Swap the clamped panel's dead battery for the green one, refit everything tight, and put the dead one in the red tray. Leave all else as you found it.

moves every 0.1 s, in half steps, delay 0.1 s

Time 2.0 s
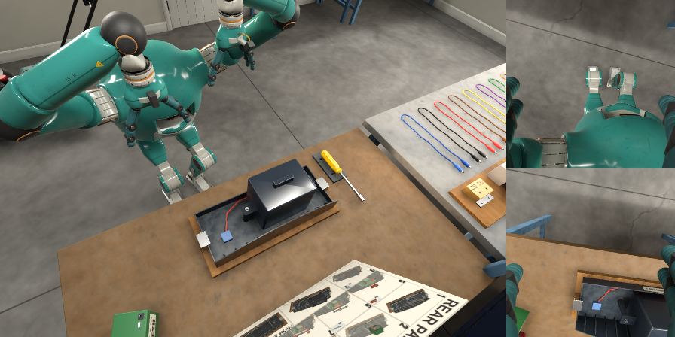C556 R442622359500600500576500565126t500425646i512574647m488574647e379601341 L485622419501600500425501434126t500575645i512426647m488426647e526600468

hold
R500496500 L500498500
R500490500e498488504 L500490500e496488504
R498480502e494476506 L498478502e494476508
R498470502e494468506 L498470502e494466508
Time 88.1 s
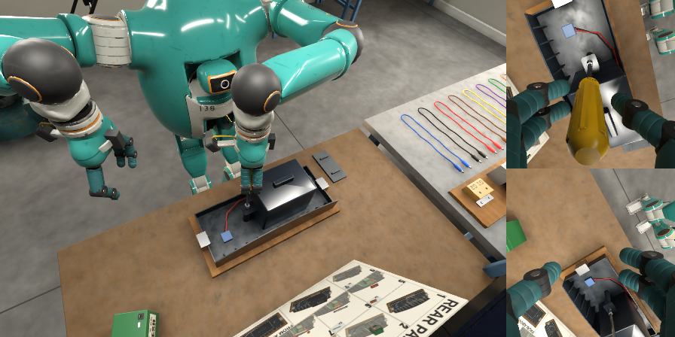C556 R436610315500600500504500600055t500463646i512535647m488535647e366562338 L500620325501600500492500600039t500528646i512473647m488473647e546576381

Lm500512500
Lt500495498i500504499m500504499
Lt500483492i500513495m500513495
Lt500475487i500518492m500519491
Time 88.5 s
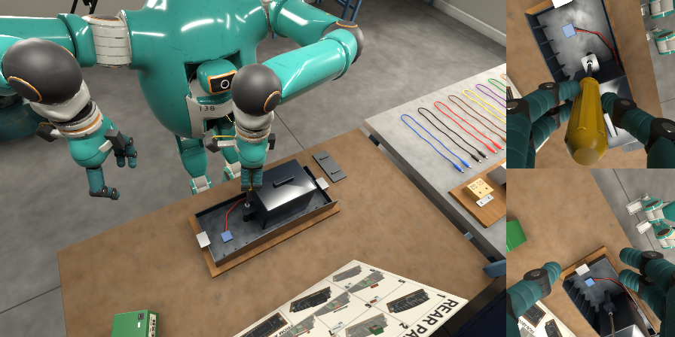C556 R436610315500600500504500600055t500463646i512535647m488535647e366562338 L500620325501600500491500600019t500518645i512482646m488481647e546576381

L500500500500492500500t500472485i500521491m500524490
L500498500500452500500t500470483i500522490m500527488
L500498498500408500500t500476488i500517493m500523491
L500498498500388500500t500477488
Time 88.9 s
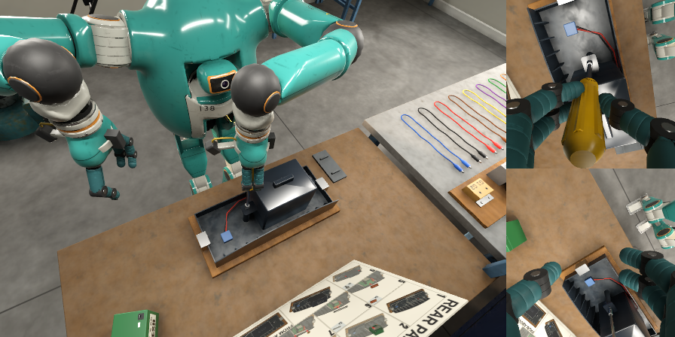C556 R436610315500600500504500600055t500463646i512535647m488535647e366562338 L500620325501600500467500594013t500514644i512486645m488482646e545575381

L500498498500384500500t500475486i500518492m500525489
L502498498500384500500t500472484i500520491m500527488
L502498498500384500500i500521490m500528487
L500498500500386500500m500527487e498484506
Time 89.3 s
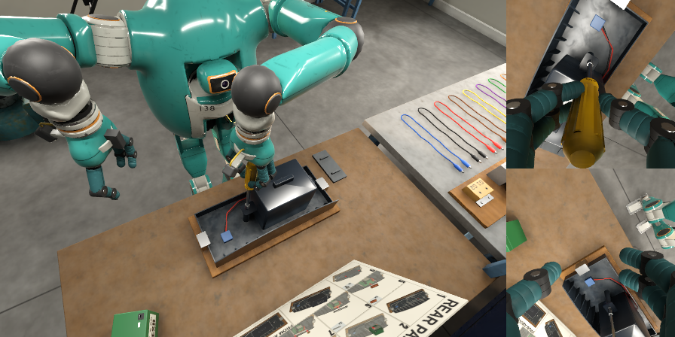C556 R436610315500600500504500600055t500463646i512535647m488535647e366562338 L500620324501600501406500535013t500514644i512486645m488482646e545574381

L500498500500386500500t500473485i500520491m500527488
L502498500500384500500
L502502500500384500500
L502500498500384500500
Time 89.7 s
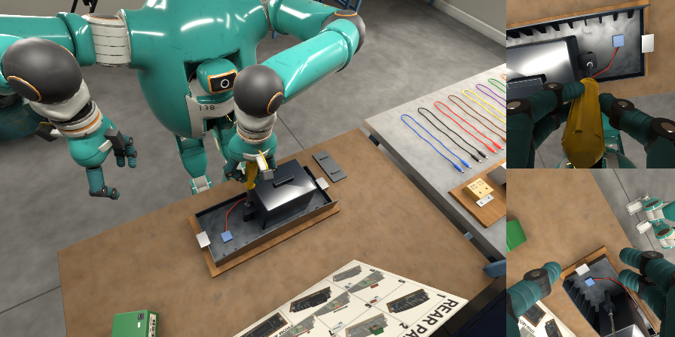C556 R436610315500600500504500600055t500463646i512535647m488535647e366561339 L500620324500600501413500451013t500514644i512487645m488482646e545571383

L502500500500384500500t500474486i500519492m500526489
L502500502500384498500
L502500502500386498500
L500500502500386500500t500475486
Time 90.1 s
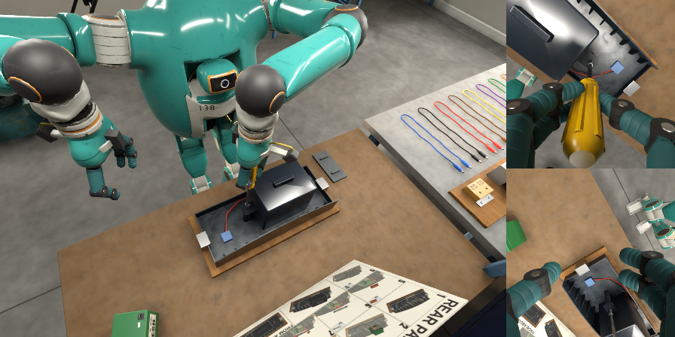C556 R436610315500600500504500600055t500463646i512535647m488535647e366561339 L501620325500600501481501402013t500514644i512487645m488482646e545568383

L500500502498384500500t500475487m500525489
L500500500498382500500i500518492
L500500500500384500500t500476487
L500500502500384500500
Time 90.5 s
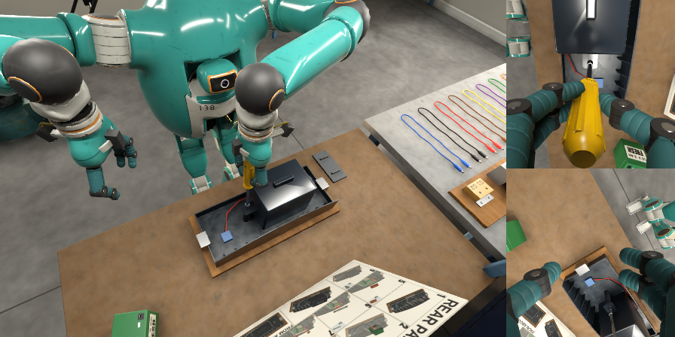C556 R436610315500600500504500600055t500463646i512535647m488535647e366561339 L501619325500600500563500423013t500514644i512487645m488482646e545565384

L500500502500384500500
L500500502500384500500e492474506
L500500500500384500500
L498500500498384500500
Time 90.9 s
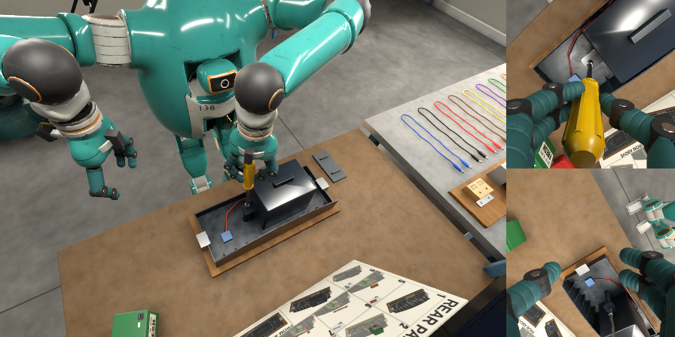C556 R436610315500600500504500600055t500463646i512535647m488535647e366562338 L500620325500600500600500499013t500514644i512487645m488482646e543560386

L498498500498394500500
L500498500500434500500
L500500500500476500500t500477488m500524489
L500500500500496500500t500479490i500516493m500522490
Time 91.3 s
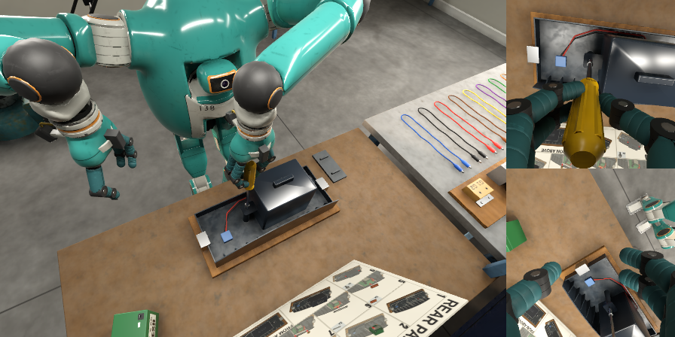C556 R436610315500600500504500600055t500463646i512535647m488535647e366562339 L500620325501600500582500557013t500514644i512487645m488482646e542557386

Lt500485494i500511495m500518493
hold
L500500504498500500500
L500500508496500500500t500488495i500508497m500513495
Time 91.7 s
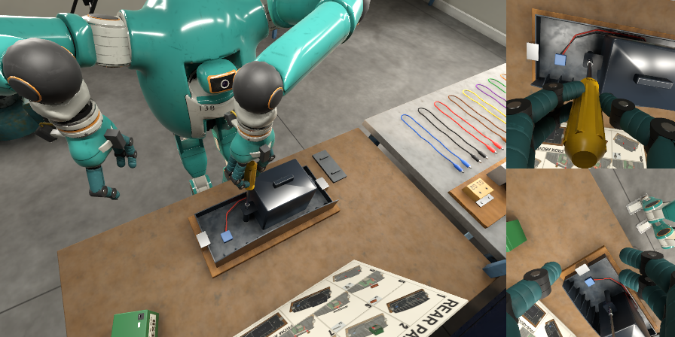C556 R436610315500600500504500600055t500463646i512535647m488535647e366562339 L500619325501600499582500558014t500515645i512487645m488482646e543557387

Lt500496498i500503499m500505498
Lt500501500i500499500m500499500
Lt500502500i500498500m500498500
Lt500503500i500497500m500497500
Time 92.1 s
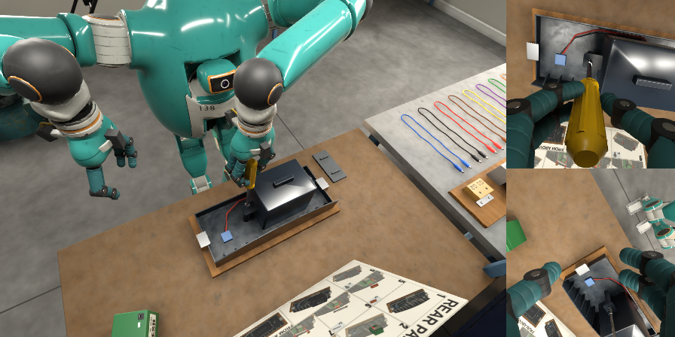C556 R436610315500600500504500600055t500463646i512535647m488535647e366562339 L500619326501600498582501558017t500517645i512486645m488481646e544557387

Lt500504500i500496500m500496500
Lt500510500i500490501m500491500
Li500490501m500494500
Li500492501
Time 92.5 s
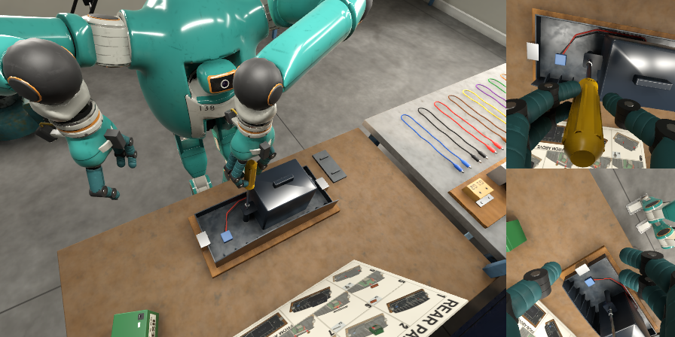C556 R436610315500600500504500600055t500463646i512535647m488535647e366562339 L500619326501600498582501558025t500522645i512481645m488477646e544557387

Li500495501m500499500
L500500500500508500500
L502500500500548500500
L504500498500592500500
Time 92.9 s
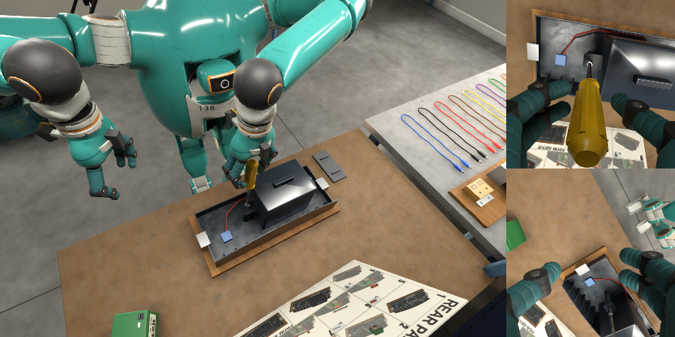C556 R436610315500600500504500600055t500463646i512535647m488535647e366562339 L500619326501600498586501552038t500528645i512473647m488473646e544557387

L504500498500612500500t500501501
L504500496502616500500
L502500496502616498500
L500502496500616498500
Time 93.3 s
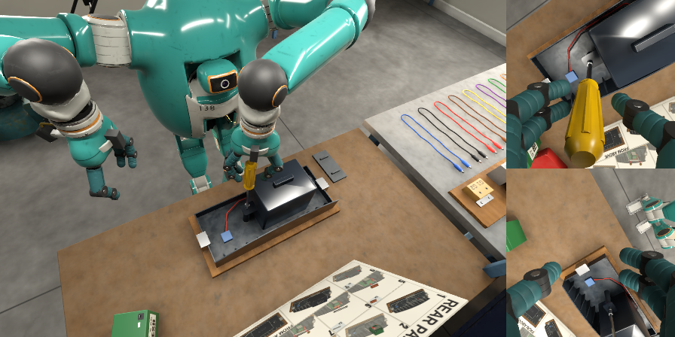C556 R436610315500600500504500600055t500463646i512535647m488535647e366562339 L501619325499600499596501471039t500529646i512473647m488473646e546563386

L500500496500616500500
L500500496500616500500
L498500496500616500500
L498500498500616498500
